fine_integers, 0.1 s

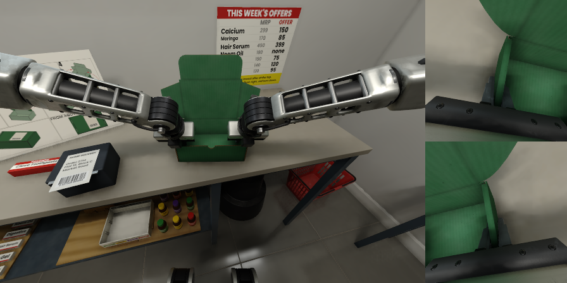R 506 -99 28, 55 1 -83, 1 -100 0, 10. L 499 111 24, 52 1 -85, 2 -100 0, 9. Base. Head 0 42. Camera 120 0 365, 74 0 -67, 0 -100 0
50646,-9910,2788,-30053,-211,-9036,987,49929,11063,2406,-30188,-283,-8495,889,0,0,0,23,7348

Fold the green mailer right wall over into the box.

50751,-9864,1251,-30079,-213,-8955,926,50197,11283,890,-30054,-413,-8880,0,-1,-4,-1,30,7348
